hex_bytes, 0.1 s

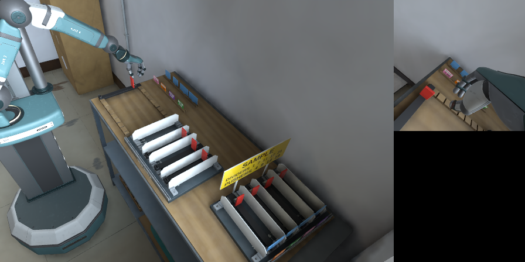R -257 808 1169, 0 100 0, 81 0 59, 17, tips 15 31 124, 24 62 125, 7 63 125. Base. Camera 948, 5 72 70, 100 -7 0

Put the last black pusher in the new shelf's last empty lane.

800800800800800800D1880080080080080080080080080071D8007FD
